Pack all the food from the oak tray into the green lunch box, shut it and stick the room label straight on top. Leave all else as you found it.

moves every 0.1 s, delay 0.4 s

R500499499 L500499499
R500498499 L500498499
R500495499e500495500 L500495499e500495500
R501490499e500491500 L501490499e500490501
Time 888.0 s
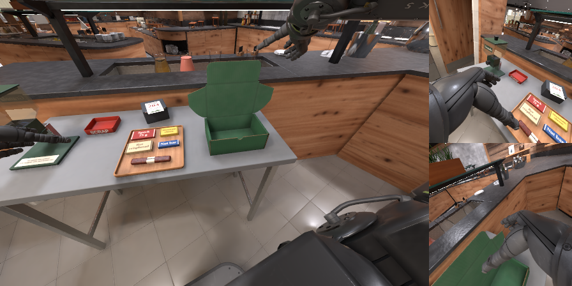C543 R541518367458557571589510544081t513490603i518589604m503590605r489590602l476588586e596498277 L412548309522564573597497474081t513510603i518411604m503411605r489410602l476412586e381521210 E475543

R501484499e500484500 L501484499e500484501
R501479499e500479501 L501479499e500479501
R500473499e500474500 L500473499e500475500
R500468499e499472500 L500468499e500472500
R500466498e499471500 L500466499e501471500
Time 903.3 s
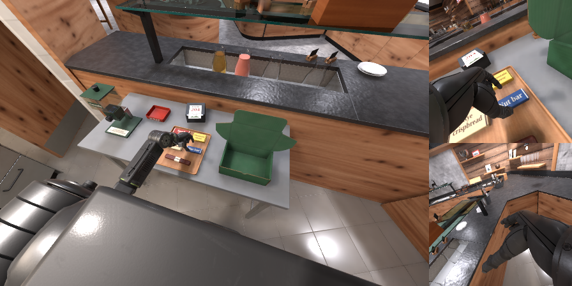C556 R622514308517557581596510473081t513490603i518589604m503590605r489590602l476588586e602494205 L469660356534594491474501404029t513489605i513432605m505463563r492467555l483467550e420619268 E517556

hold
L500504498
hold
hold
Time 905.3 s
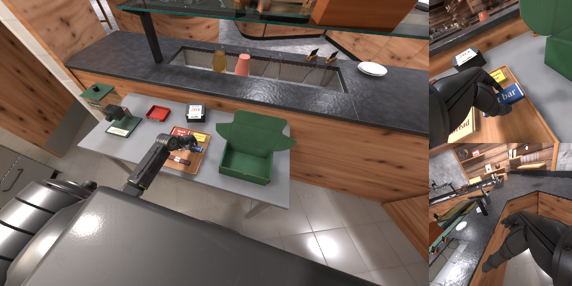C556 R622514308517557581596510473081t513490603i518589604m503590605r489590602l476588586e602494204 L477659355533594492475501403019t513485605i513444605m505463562r492466555l482467550e425621268 E517556

L561474481m500500497r500500498l501500498e536506508
L563480480e531503512
L565488480500501500500t500488498i502513496m500500497r500500498l500500498e524499518
L565497480e520497522
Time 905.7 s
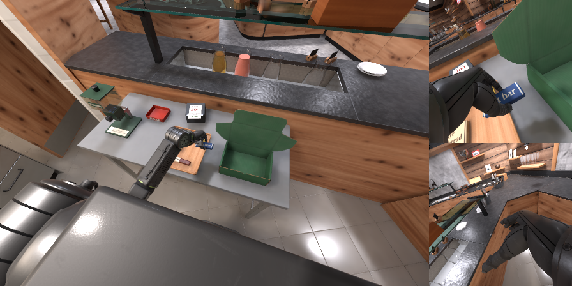C556 R622514308517557581596510473081t513490603i518589604m503590605r489590602l476588586e602494205 L494647350533594492474500403018t513484604i512444605m506463558r492466552l483467547e434623269 E517556

L563508481e518496522
L558518482500501499500m500500498r500499498l500499499e515495523
L545533487e510495517
L529546492e507498508
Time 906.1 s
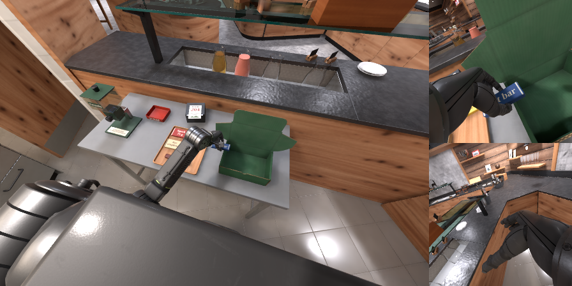C556 R622515308517557581596510473081t513490603i518589604m503590605r489590602l476588586e602494205 L511643345533594492474500404018t513484604i513444606m506463555r492467550l483467545e441624272 E517556

L515556496e504500501
L505559498t501486497m500499499r499499499l500499499e500499503
L500554500e499498504
L498544500
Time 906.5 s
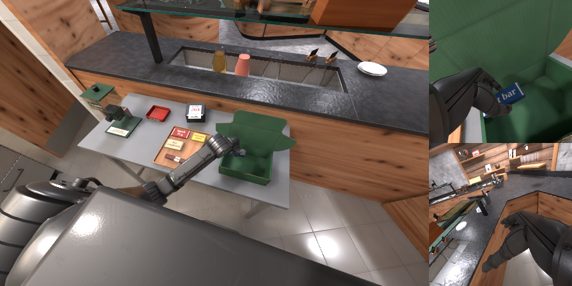C556 R622515308517557581596510473081t513490603i518589604m503590605r489590602l476588586e601494204 L530651340533594491473501404018t513484604i513445605m506463553r492466548l482466544e447623280 E517556

L497529500
hold
Lt501489498i501511497r500499499
Lt501493499i501507498m500500501r500499500
